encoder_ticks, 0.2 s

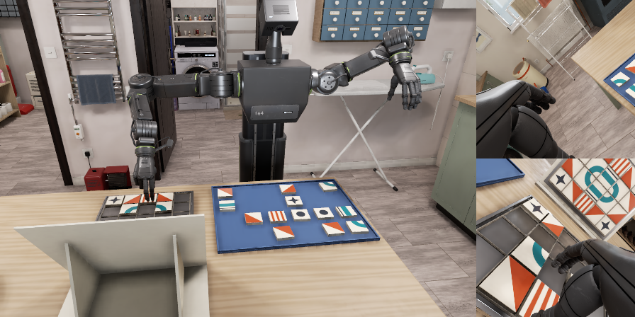R joints 97 101 -112 114 69 -41 21, 415 -467 912, 0 0 -100, 100 -1 0, 62, tips 13 2 105, 20 77 106, 6 76 106, -8 36 49, -18 34 43. L joints 9 113 18 123 100 -70 41, 417 323 1187, 0 0 -100, -100 -1 0, 81, tips 13 10 103, 18 -89 104, 3 -90 105, -11 -90 102, -24 -88 86. Torso joints 716. Base. Camera 1355 -296 1475, -89 11 -44, 12 99 0
3151,3202,770,3344,2837,1580,2288,62,13,2,105,20,77,106,6,76,106,-8,36,49,-18,34,43,2150,3328,2249,3451,3190,1257,2511,81,13,10,103,18,-89,104,3,-90,105,-11,-90,102,-24,-88,86,716,0,0,2048

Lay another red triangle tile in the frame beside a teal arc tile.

3154,3111,787,3396,2744,1517,2472,68,13,-1,105,20,79,106,6,80,106,-8,34,53,-18,33,48,2149,3328,2249,3450,3190,1257,2511,81,13,10,103,18,-89,104,3,-90,105,-11,-90,102,-24,-88,86,716,0,0,2048
